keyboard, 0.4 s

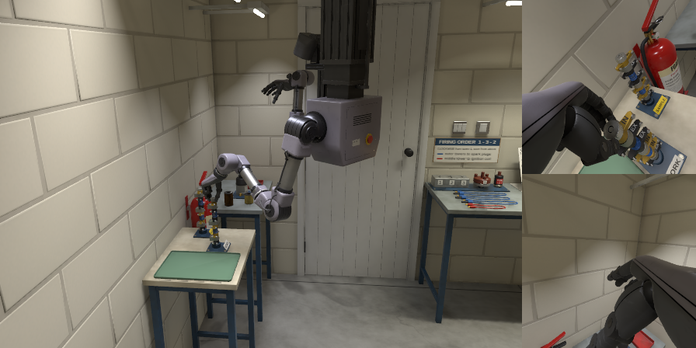R 38 222 2192, -67 74 0, -42 -38 82, 96, tips 15 -12 123, 26 105 124, 5 106 125, -16 106 122, -40 102 103. L -240 653 1816, -1 100 -1, 84 0 -54, 20, tips 12 -30 123, 22 -67 126, 5 -62 125, -12 -43 56, -28 -40 51. Base. Camera 912, -1 28 96, 100 2 0

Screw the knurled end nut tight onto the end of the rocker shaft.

L> a4 r1 w3 z3 thumb -1 7 2 index 0 -9 2 middle 0 -6 1
